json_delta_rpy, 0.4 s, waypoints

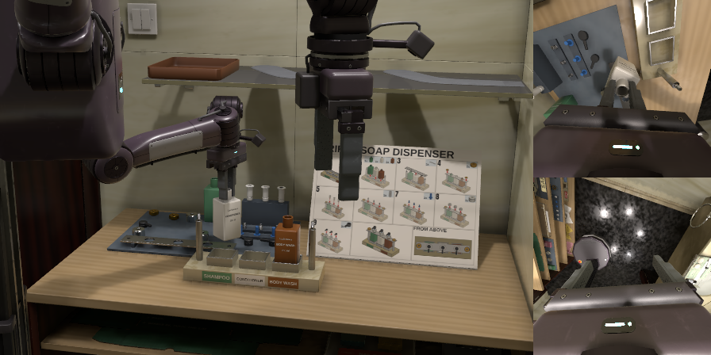R 390 -470 493, 0 0 -100, 0 -100 0, 110. L 359 507 171, 0 0 -100, -62 -79 0, 23. Base. Camera 195 -1261 721, 14 95 -28, 99 -15 1

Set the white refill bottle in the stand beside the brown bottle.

{"right": {"position": {"x": 0.0, "y": -0.1, "z": 0.0}, "rotation": {"roll": 0.0, "pitch": -0.1, "yaw": 0.0}}, "left": {"position": {"x": 29.9, "y": -78.9, "z": 11.8}, "rotation": {"roll": -0.3, "pitch": 0.0, "yaw": -28.1}, "grip": 0.18}, "base": {"forward": 0.1, "left": 0.0, "turn_left": 0.0}}
